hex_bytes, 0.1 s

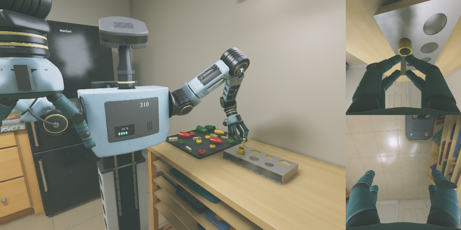R -208 111 265, 0 100 0, 84 0 54, 112, tips 19 -66 131, 19 66 131, -19 66 131, -19 -66 131. L 351 347 885, 21 84 -51, 92 1 40, 6, tips 19 11 131, 19 -11 131, -19 -13 131, -19 12 131. Base. Camera 1330, 0 23 97, 100 1 0

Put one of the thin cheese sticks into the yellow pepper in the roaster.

8008008008008008000008008008008008008008008008008008008007FC8068087F67F580FF078008008008008008008008117FD800800800800800800
